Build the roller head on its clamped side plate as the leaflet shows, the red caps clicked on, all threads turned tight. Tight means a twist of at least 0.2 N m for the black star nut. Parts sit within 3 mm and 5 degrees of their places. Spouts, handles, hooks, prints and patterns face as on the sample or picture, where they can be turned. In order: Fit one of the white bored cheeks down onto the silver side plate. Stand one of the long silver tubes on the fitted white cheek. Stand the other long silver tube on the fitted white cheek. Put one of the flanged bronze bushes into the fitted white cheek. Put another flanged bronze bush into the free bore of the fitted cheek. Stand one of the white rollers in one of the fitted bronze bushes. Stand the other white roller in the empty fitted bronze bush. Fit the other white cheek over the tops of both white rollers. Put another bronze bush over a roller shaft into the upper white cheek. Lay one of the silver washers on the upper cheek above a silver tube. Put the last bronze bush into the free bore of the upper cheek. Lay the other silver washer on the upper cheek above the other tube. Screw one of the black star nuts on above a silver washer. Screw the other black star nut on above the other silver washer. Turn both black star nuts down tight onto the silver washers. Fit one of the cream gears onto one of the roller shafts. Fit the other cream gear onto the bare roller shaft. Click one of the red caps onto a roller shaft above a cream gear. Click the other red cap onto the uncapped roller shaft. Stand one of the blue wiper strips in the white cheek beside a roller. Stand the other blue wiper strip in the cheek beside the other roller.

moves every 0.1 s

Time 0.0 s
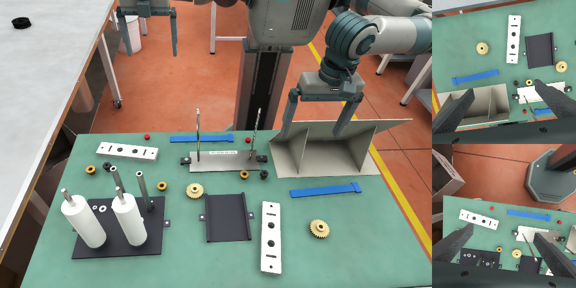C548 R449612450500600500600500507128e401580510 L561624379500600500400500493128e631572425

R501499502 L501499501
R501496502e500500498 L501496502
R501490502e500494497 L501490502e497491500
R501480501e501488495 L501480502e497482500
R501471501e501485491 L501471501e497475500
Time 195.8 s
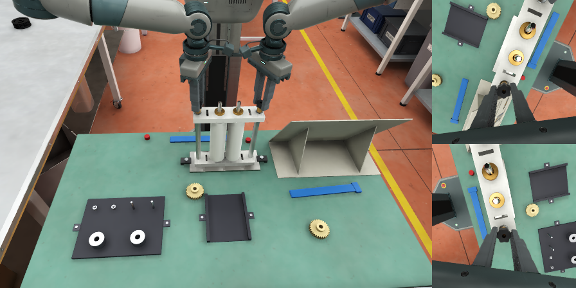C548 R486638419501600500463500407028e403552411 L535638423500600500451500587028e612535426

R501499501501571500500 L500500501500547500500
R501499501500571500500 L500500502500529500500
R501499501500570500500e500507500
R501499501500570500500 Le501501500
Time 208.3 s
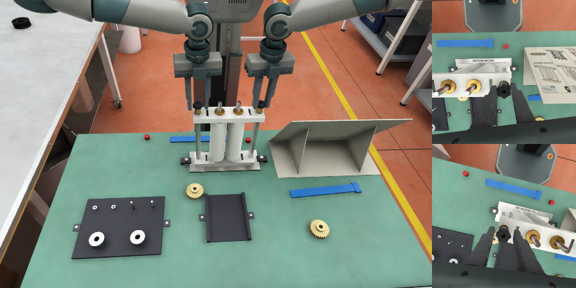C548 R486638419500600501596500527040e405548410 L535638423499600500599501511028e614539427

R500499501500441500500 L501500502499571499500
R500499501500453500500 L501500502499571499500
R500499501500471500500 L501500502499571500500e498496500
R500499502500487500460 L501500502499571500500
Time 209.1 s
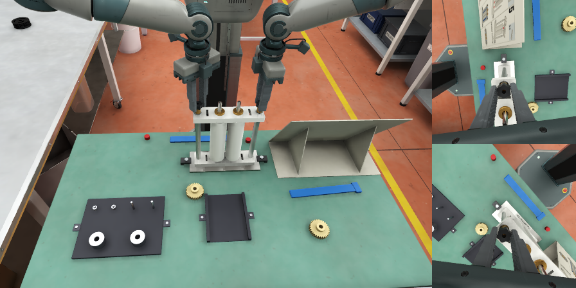C548 R486638419500600501577500563028e405548410 L535638423500600501507501400028e613537426

R500499502500565500500 L501500502499571500500
R500499502500569500500e499505500 L501500502499571500500e500496501
R501499502500570501500 L501500501499571500500
R501499502500570501500 L501500501499571501500
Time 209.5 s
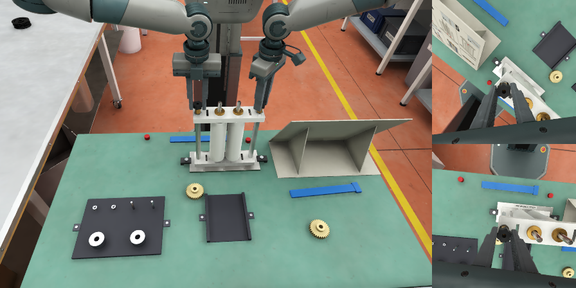C548 R486638419500600501600500493028e404549410 L535638423501600500434501425028e612536426

R501499502500570501500e500505500 L501500501499571501500e502499501
R501499502500570501500 L501500501499571501500
R501499502500570501500 L501500501500571501500
R501499502500570501500e500504500 L501500501500571501500e499500500
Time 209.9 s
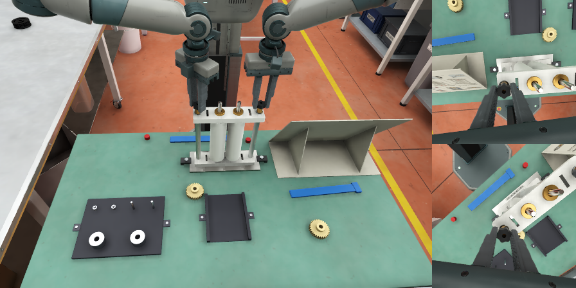C548 R486638419501600500572500431028e403551411 L535638423501600500401501486028e612535426

R501499502500570501500 L501500501500571501500
R501499502500570501500 L500500501500571501500e499499500
R501499502500570501500 L500500501500571501500
R502499502501570500500e501504500 L500500501500570500500e500499500
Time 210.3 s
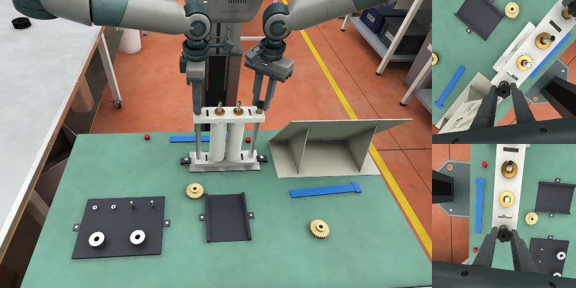C548 R485638419501600500492500400028e403552411 L535638423500600500427500568028e612535426

R502499501501571500500 L500500501500562500500
R502499501501571500500 L500500502500550500500
R502499501501570500500 L500500502500533500500
R501499501501570500500e501506500
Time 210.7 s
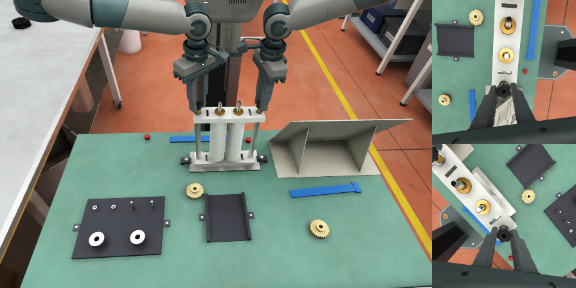C548 R486638419501600499423500436028e403554411 L536638423500600500475500597028e612535427

R501499501501570500500
R501499501501570500500
R501499501500570500500e501507499
R501499501500571500500
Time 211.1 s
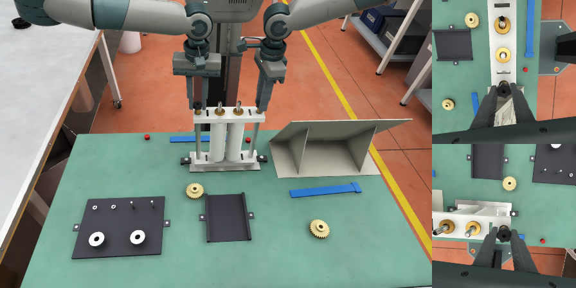C548 R486638419500600499400500509028e403556411 L536638423500600500480500598028e612534426

R501499501500571500500e500505499
R501499501500570500500
R501499501500562500500
R501499501500550500500e500503499
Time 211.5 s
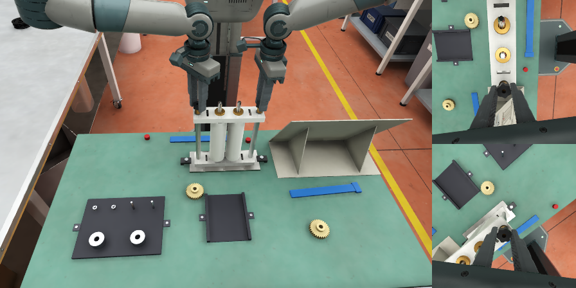C548 R486638419500600500433500574029e403558411 L536638423500600500481500598028e612534426

R500499500500533500500
hold
R500499501500510500500
R500499501
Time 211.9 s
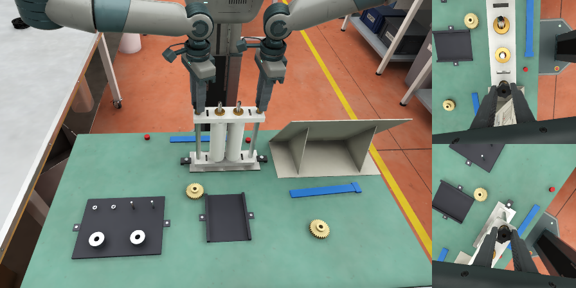C548 R486638419499600500454500589028e403558411 L536638423500600500481500598028e612535426

hold
hold
R500499501500503500512 L499500501500501500512
hold
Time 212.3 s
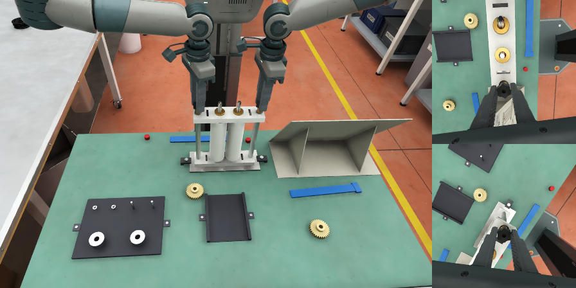C548 R486638419499600500455500589030e403558411 L536638423500600500482500598028e612535426

hold
hold
R500497501 L501496501e501496501
R500492501 L501492501e501493502
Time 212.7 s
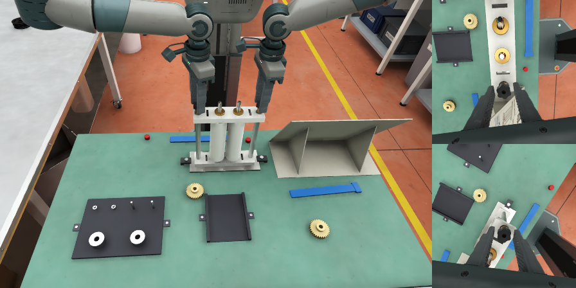C548 R486638419500600500457500590040e403558411 L535638423500600500482500598040e612535426

R500483501 L501482501e504486505
R500473501500498500500 L501471501500499500500e504481508
R499469498500495500500 L502465498500496500500e506478510
R497474493500490500500 L506466494500492500500e509480512
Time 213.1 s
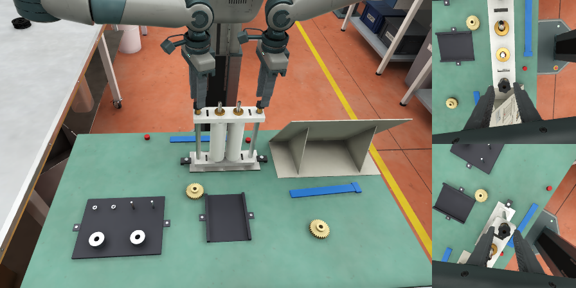C548 R486632419500600500456500590040e403553411 L536631423500600499481500598040e613529429

R495485487500485500500 L511477487500487500500e512488511
R494498480500481500500 L517490479500482500500e515497510
R494508477500478500500 L523505472500479500500e515508507
R494515475500476500500 L526516467500477500500e516515505
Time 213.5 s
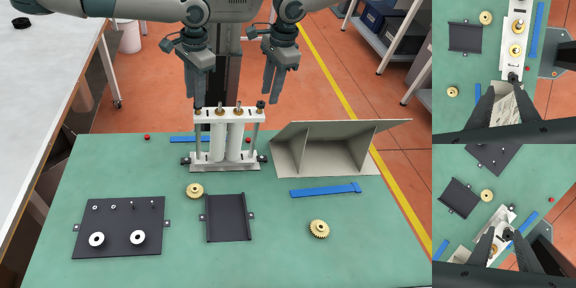C548 R484629413500600500439500579040e400551412 L540626417500600500464500593040e617526432

R495520476500475500500 L529523465500477500500e514520503
R497522477499475500500 L529526464500476500500e513520502
R499524478499476500500 L529527464500476500500
R500526479499476500500 L529527464499476500500
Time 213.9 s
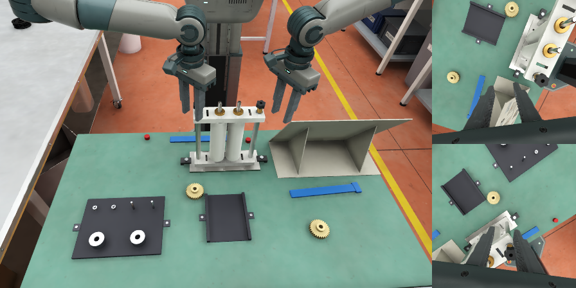C548 R483636405500600500420500559040e399556412 L549634404500600500441499581040e622532433

R501529480500476500512 L529528464499476500500
R502531481500476499500 L530528464499476500500
R502534481500476499500 L530528464500476500512
R502537481499476499500 L530527464500476500500e499521495
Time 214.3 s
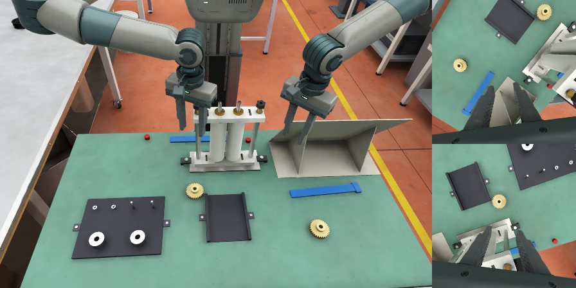C548 R483646398500600500406500535052e401562412 L559644392499600500421499561046e624540433

R503540481499475500500 L529527463499476499500
R503541482499475500500 L528527463499476499500
R503542482499476500500 L528527463499475499500
R502541482499476499500e513521498 L529527464499475500500
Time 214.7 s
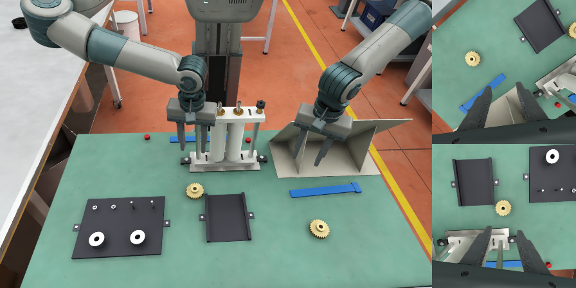C548 R484660392500600500400500508052e404569411 L568653379500600501407500537052e623546431

R503544483499477499500e515522498 L529527464499476500500
R503549485500479499500e515525499 L529527464499476500500
R502555489500483500500 L529528464499476500500
R501557492499487500500 L529529464499476499500
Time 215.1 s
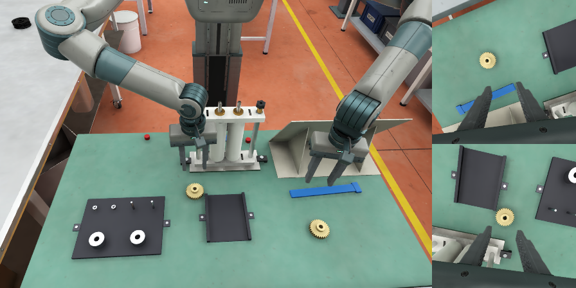C548 R485676386500600501401500483052e409577410 L577662367499600501401499510052e621555428

R500554496499491500500 L527535466499477499500
R500547499 L524544469499478499500
R499536500499497500500 L519552475499481500500
R499525501 L514556483499485500500
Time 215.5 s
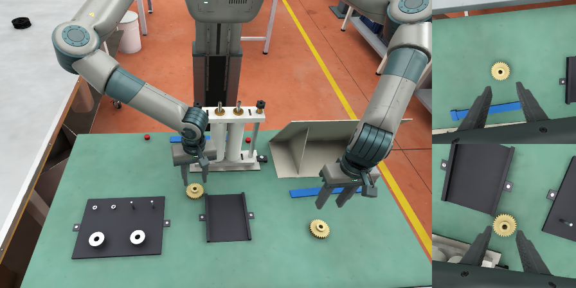C548 R485692385500600500403500475052e413587411 L585676355500600501401500485052e614567425

R500514501 L508553490499490500500
L504546496499494500500
L501535499499497499500
L500524501
